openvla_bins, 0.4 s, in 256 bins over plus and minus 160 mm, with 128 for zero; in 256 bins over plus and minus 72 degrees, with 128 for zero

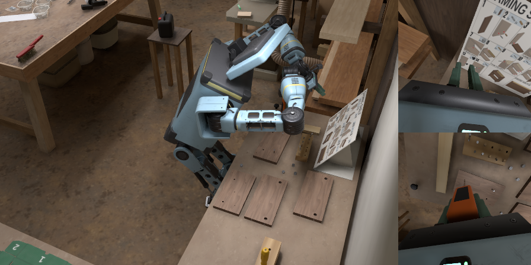R 452 -135 2043, 6 73 68, 9 67 -73, 42. L 671 -219 2132, 74 57 36, -17 67 -72, 18. Base. Camera 2312, -5 -73 -68

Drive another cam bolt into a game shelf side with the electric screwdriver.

130 134 134 128 128 128 74 128 128 128 128 128 128 41 128 128 128
